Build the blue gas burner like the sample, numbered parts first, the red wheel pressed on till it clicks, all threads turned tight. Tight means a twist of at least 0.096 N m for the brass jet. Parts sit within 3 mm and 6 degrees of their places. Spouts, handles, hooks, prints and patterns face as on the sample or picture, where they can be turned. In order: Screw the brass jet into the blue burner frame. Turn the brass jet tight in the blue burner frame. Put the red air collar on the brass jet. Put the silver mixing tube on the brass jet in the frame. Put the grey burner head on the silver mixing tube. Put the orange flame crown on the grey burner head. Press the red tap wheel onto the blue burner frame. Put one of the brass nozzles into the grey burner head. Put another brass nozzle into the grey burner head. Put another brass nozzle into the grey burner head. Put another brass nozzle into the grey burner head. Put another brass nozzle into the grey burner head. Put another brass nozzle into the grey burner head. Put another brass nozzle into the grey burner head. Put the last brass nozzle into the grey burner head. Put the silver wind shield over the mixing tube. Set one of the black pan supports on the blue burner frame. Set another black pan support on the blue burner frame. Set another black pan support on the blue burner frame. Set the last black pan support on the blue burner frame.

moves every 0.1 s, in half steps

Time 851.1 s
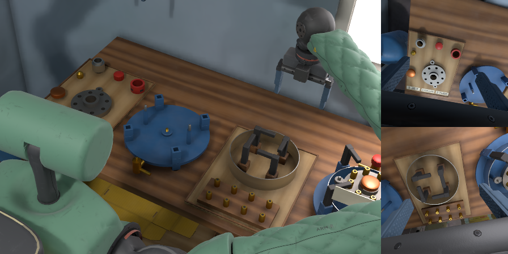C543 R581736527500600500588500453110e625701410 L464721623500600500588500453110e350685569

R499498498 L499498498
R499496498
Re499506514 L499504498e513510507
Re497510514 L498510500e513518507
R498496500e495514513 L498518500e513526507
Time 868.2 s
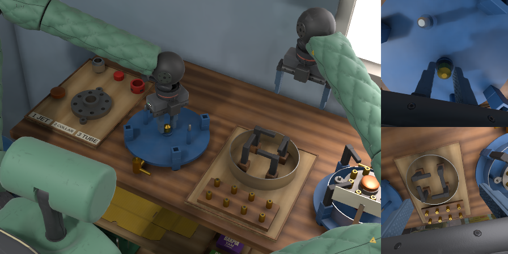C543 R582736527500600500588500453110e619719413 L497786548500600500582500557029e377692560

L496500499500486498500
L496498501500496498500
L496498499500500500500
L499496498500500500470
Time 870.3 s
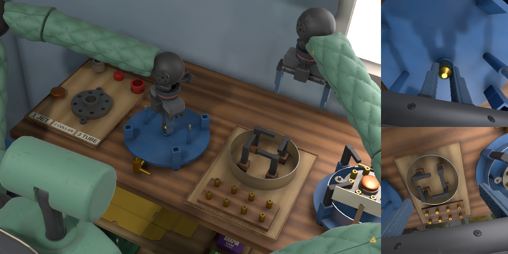C543 R582736527500600500588500453110e619719413 L497786548500600500545500411019e374715575

L498498500502606500500e507546524
L498498500500606500500
L498498500500608500500e507544522
L498498500500606500500
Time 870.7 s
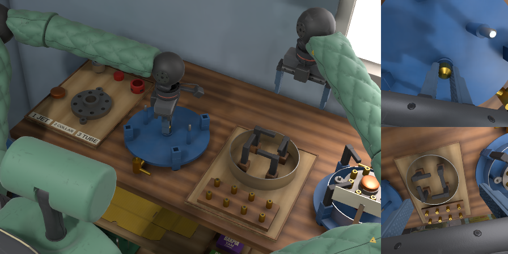C543 R582736527500600500588500453110e619719413 L497786548500600500468500405019e375723579

L498498500500604500500e508540518
L498498500500604500500
L498498500500606500500e508540516
L498498500500608500500
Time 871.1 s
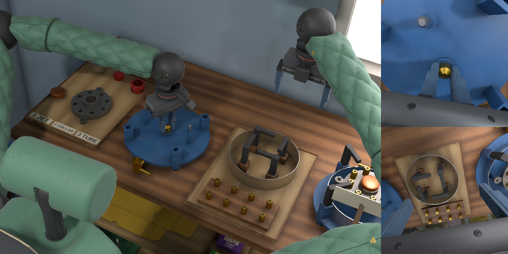C543 R582736527500600500588500453110e619719413 L497786548500600500411500454019e376731583

L498498500500608500500e508542516
L498496500500608500500e507536514
L498496500500606500500
L496496499500608500500e509538513
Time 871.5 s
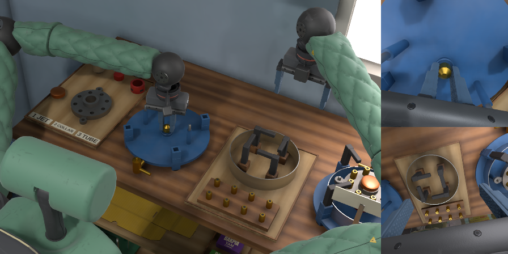C543 R582736527500600500588500453110e619719413 L497786548500600500405500531019e377738585

L496496499500608500500
L498496500500606500500e512536511
L498496500500594500500
L498496500500576500500e511524507
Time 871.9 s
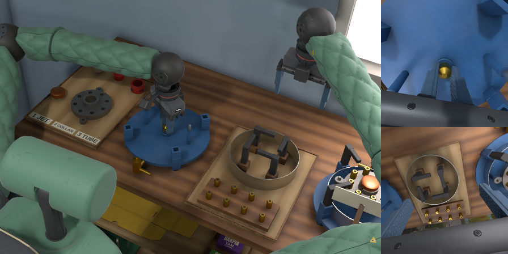C543 R582736527500600500588500453110e619719413 L497786548500600500452500588019e378745587

L496496499500548500500
hold
L496496499500504500500
hold
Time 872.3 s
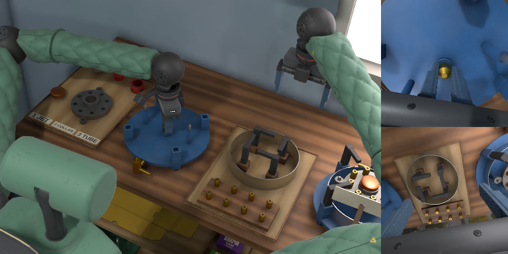C543 R582736527500600500588500453110e619719413 L497786548500600500472500596019e378747588

hold
L498498500
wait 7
L498498500500500500510
hold
hold
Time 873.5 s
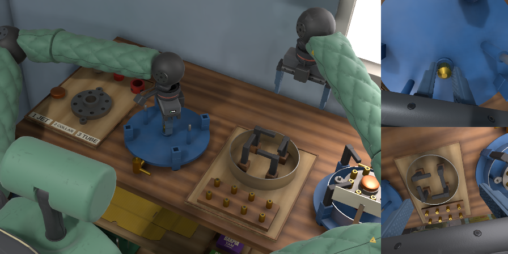C543 R582736527500600500588500453110e619719413 L497786548500600500471500596029e379747588

hold
L498496500500496500500
L496496499500476500500
L496496499500450498500
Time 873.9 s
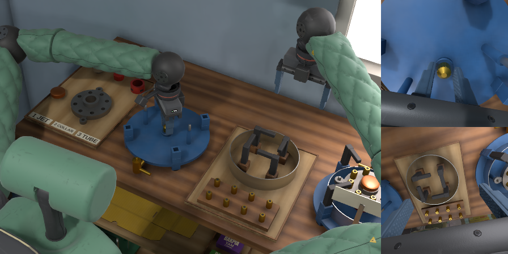C543 R582736527500600500588500453110e619719413 L497786548500600500460500592029e379746587

L496496499500420498500e497484495
L498496500500400500500
L499496498500390500500e500470492
L499498498500388500500
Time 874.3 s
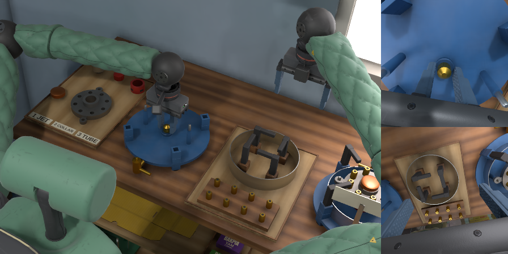C543 R582736527500600500588500453110e619719413 L497786548500600500409500542029e377741586

L498498500500388500500e496468491
L498498500500388500500
L498496500500390500500e498472491
L496498499500390500500e498470489
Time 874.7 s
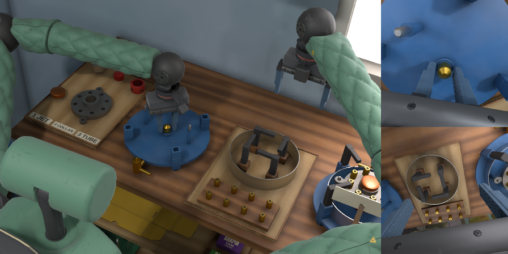C543 R582736527500600500588500453110e619719413 L497786548500600500407500463029e376733583

L498496500500390498500
L498496500500388500500e501468488
L499498498500386500500
L498498500500388500500e501466486
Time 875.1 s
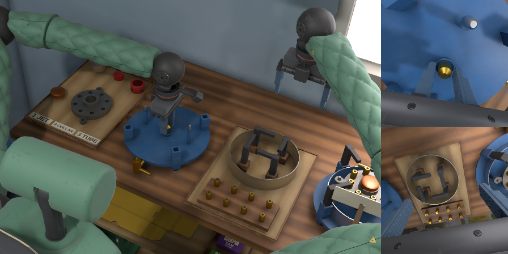C543 R582736527500600500588500453110e619719413 L497786548500600500464500407029e375725580

L498498500500388498500
L496496499500388498500e502464484
L496496499500392500500
L498496500498390500500e506464483
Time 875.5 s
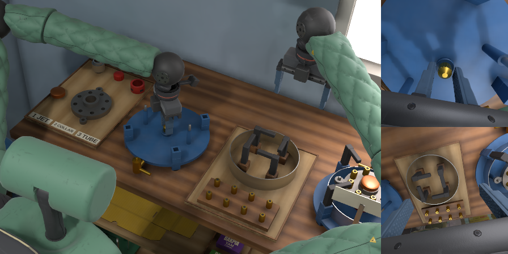C543 R582736527500600500588500453110e619719413 L497786548500600500544500410029e375716576

L498498500498390500500
L498496500500390498500e507458477
L496498499500388500500
L497496497500390500500e512458476
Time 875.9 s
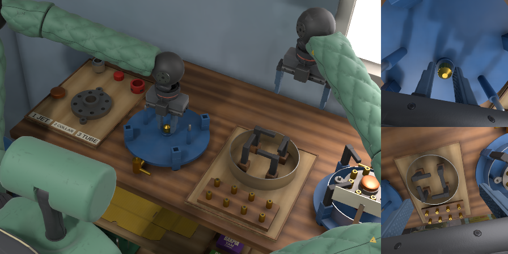C543 R582736527500600500588500453110e619719413 L497786548500600500596500470029e375707571

L498498500500390500500
L498496500500388498500e514452468
L498498500500388498500
L499496498500396500500e518454467
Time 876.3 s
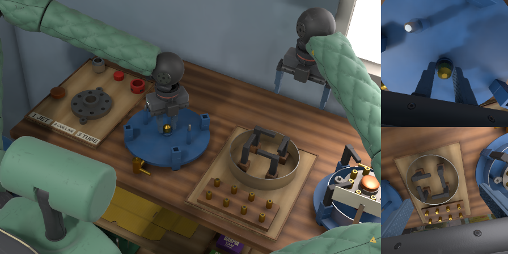C543 R582736527500600500588500453110e619719413 L497786548500600500587500549029e376696564

L498498500500422500500
L498498500500452500500
L498500500500478500500
hold
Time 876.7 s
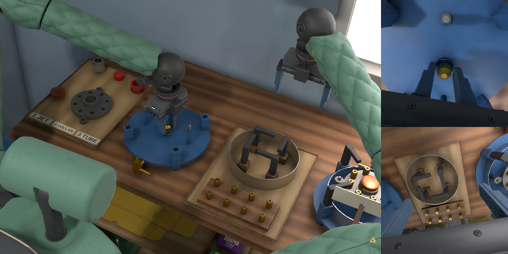C543 R582736527500600500588500453110e619719413 L497786548500600500567500574029e377691559

hold
L497496497500500498471
hold
hold
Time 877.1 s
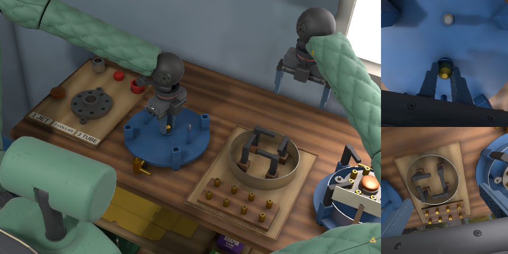C543 R582736527500600500588500453110e619719413 L497786548501600500567499574020e377691559

hold
L498498500500506500500
L498498500500524500500
L498498500500548500500e505528524
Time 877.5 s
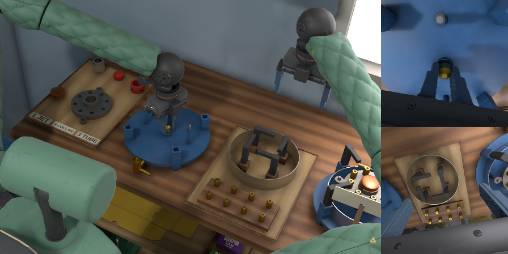C543 R582736527500600500588500453110e619719413 L497786548501600500576499565020e377692560

L498498500500576500500
L498498500500596500500e501550539
L498498500500604500500
L498498500500604500500e503554538
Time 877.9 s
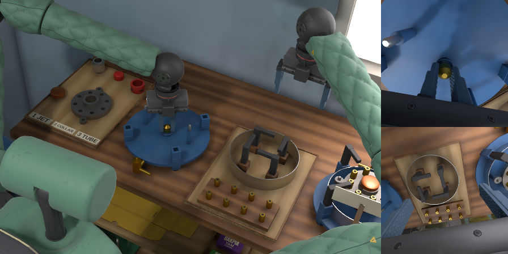C543 R582736527500600500588500453110e619719413 L497786548501600500600499501020e375701567

L498498500500604500500
L498498500502608500500e505552532
L498498500502608500500
L498496500500606500500e508550529
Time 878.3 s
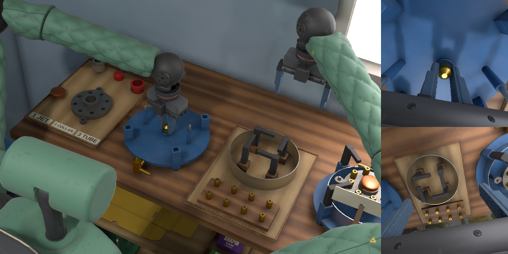C543 R582736527500600500588500453110e619719413 L497786548500600500571500430020e374711573

L498496500500608500500
L498496500502598500500e509542523
L498496500500574500500
L498496500500550500500
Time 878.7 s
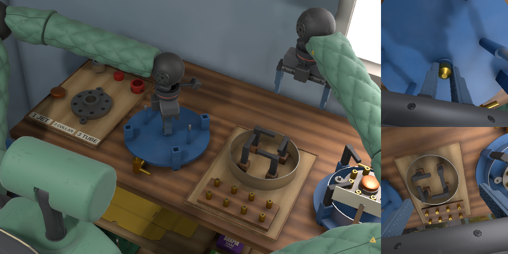C543 R582736527500600500588500453110e619719413 L497786548500600500516500401020e375719577

L498496500502538500500e508514508
L498496500500534500500
L498496500500534500500
L498496500500542500500
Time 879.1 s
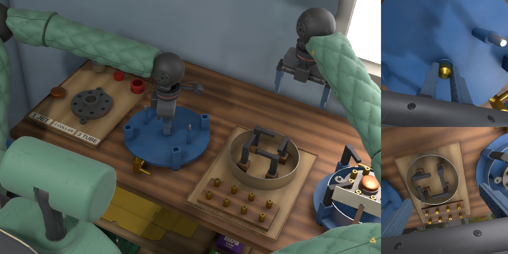C543 R582736527500600500588500453110e619719413 L497786548500600500490500401020e375722579

L498496500500566500500e507528514
L498496500500592500500
L498496500500604500500e508538516
L498496500500608500500
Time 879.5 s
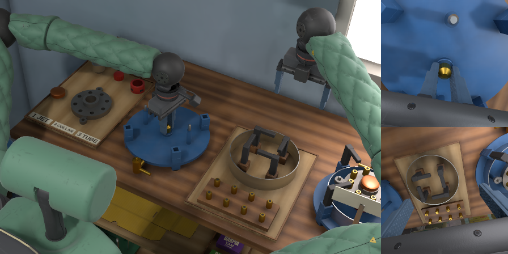C543 R582736527500600500588500453110e619719413 L497786548500600500430500428020e375728581

L498496500500606500500e508540516
L498496500500606500500
L498496500500606500500e511538515
L498496500500606498500
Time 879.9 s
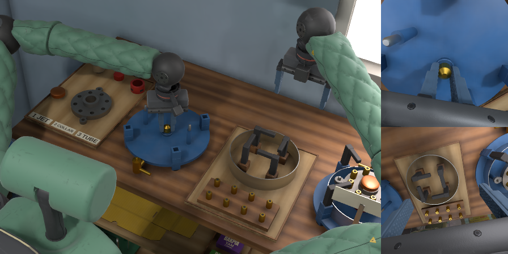C543 R582736527500600500588500453110e619719413 L497786548500600500400500499020e376735584

L498496500500608500500e509536513
L498496500500606500500
L498496500500608498500e510536511
L498496500500602498500
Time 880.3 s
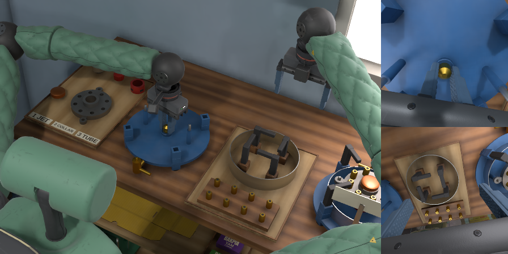C543 R582736527500600500588500453110e619719413 L497786548500600500428500570020e378742586

L498496500500582500500
L498496500500558500500e507518506
L498496500500530498500
hold
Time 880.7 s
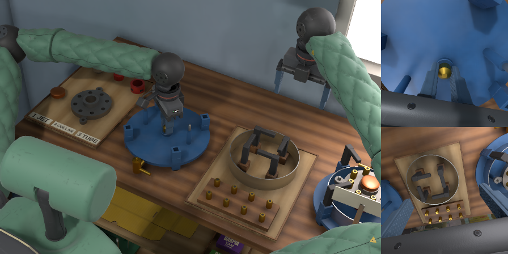C543 R582736527500600500588500453110e619719413 L497786548500600500457500590020e378746587

hold
L498496500500500500510
hold
hold
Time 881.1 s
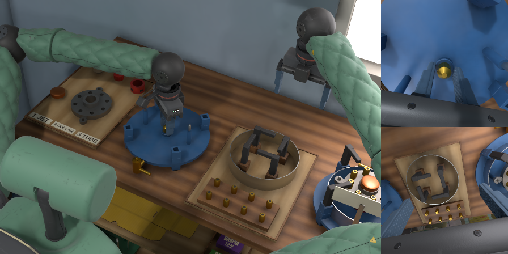C543 R582736527500600500588500453110e619719413 L497786548500600500458500591030e378746587

hold
L499498498500494500500
L499498498500476500500
L498496500500452498500
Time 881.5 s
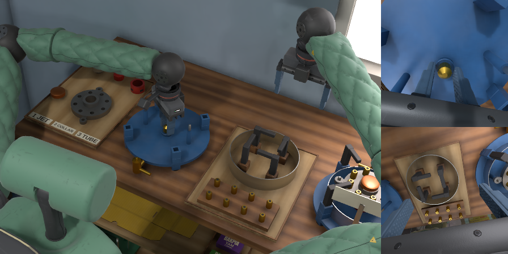C543 R582736527500600500588500453110e619719413 L497786548500600500447500585030e378745587

L496496499500424498500e497484495
L496498499500402500500
L498498500500392500500e500472492
L498498500500392500500
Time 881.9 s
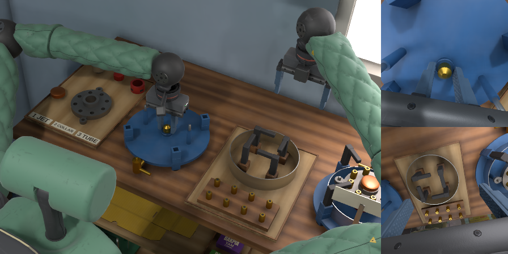C543 R582736527500600500588500453110e619719413 L497786548500600500404500529030e377740586

L498496500500392500500e498470491
L498496500500394500500
L499496498500392500500e500470490
L497498497500392500500
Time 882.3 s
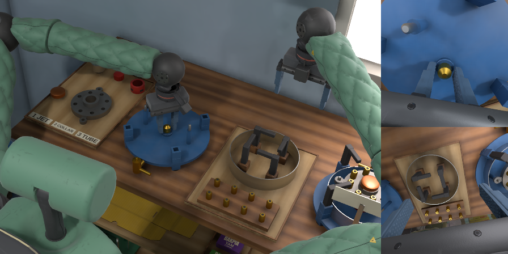C543 R582736527500600500588500453110e619719413 L497786548500600500412500453030e376733583

L498496500500392498500e498470489
L498498500500392498500
L498498500500394500500e501468488
L498498500500392500500
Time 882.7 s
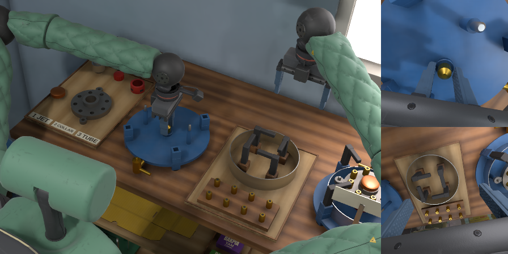C543 R582736527500600500588500453110e619719413 L497786548500600500472500404030e375725580

L498496500500392500500e501466486
L496496499499392498500
L496496499500392498500e502464482
L498498500500392500500
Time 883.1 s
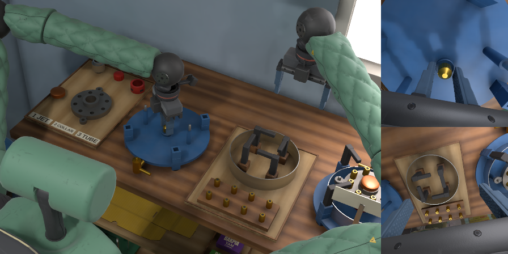C543 R582736527500600500588500453110e619719413 L497786548500600501548500412030e374717576

L499496498500394500500e509462481
L498496500500390500500
L498496500500392500500e507460479
L498498500499394498500e510458476
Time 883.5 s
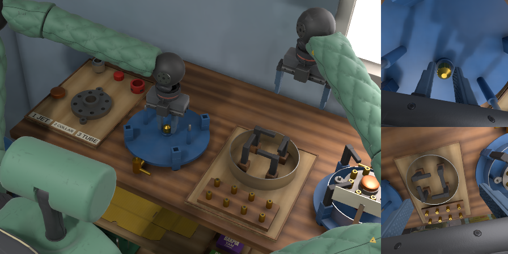C543 R582736527500600500588500453110e619719413 L497786548500600500596500473030e375707571

L498496500500394498500
L496496499500390500500e513456472
L496498499500390500500
L499498498500400498500e515458471
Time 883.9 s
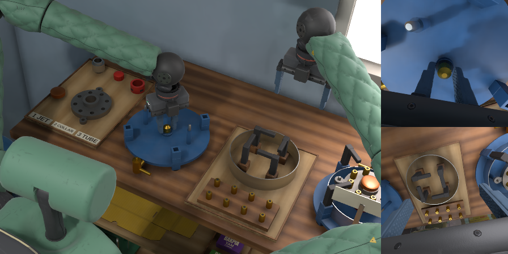C543 R582736527500600500588500453110e619719413 L497786548500600500586500550030e376697564

L498498500500426498500
L498498500500454500500
L498500500500478500500
hold
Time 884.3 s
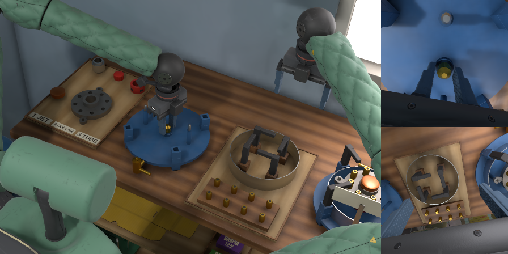C543 R582736527500600500588500453110e619719413 L497787548500600500568500574030e377691560

hold
L496496499500500500470
hold
hold
hold
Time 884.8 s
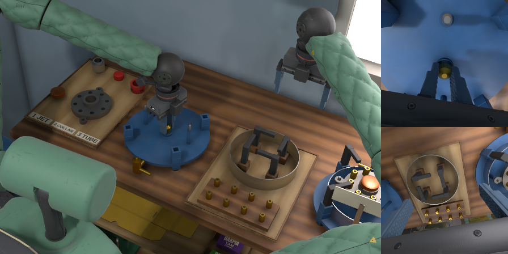C543 R582736527500600500588500453110e619719413 L497786548500600500568500574019e377691560

hold
hold
L498498500500522500500
L498498500500548500500e503528521
L498498500500574500500
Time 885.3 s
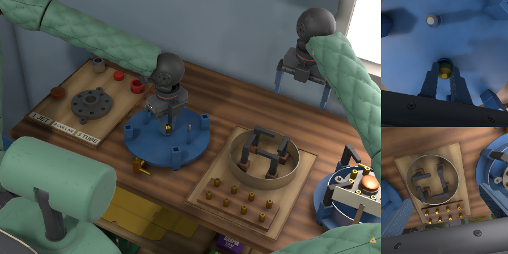C543 R582736527500600500588500453110e619719413 L497786548500600500583500556019e376694562

L498498500500594500500e501550537
L498498500500604500500
L498498500500606500500e503554538
L498498500500606500500
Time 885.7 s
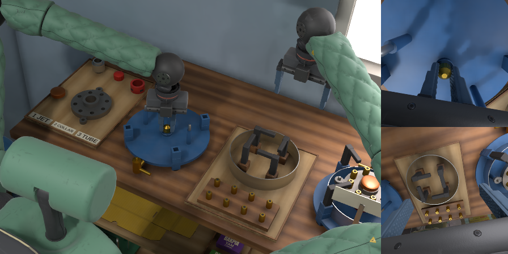C543 R582736527500600500588500453110e619719413 L497786548500600500599500484019e375703569

L498498500500606500500e504552534
L498498500500606500500
L498498500500606500500e508550529
L498496500500604500500
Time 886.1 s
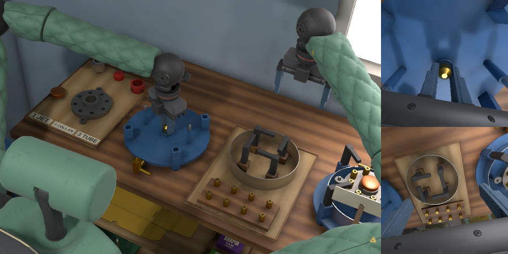C543 R582736527500600500588500453110e619719413 L497786548500600500559500419019e374713575

L498496500502604500500e509546525
L498496500500606500500e509544523
L498496500500606500500
L498496500502604500500e509542521
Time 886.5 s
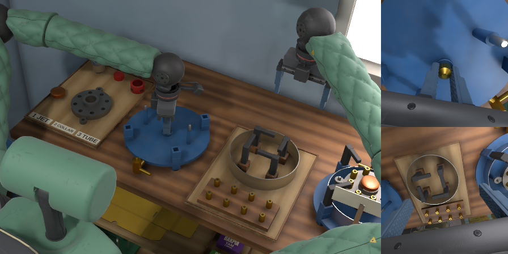C543 R582736527500600500588500453110e619719413 L497787548500600500484500401019e375722579

L498496500500604500500
L498496500500606500500e508538516
L498496500502606500500
L498496500502604500500e511536515
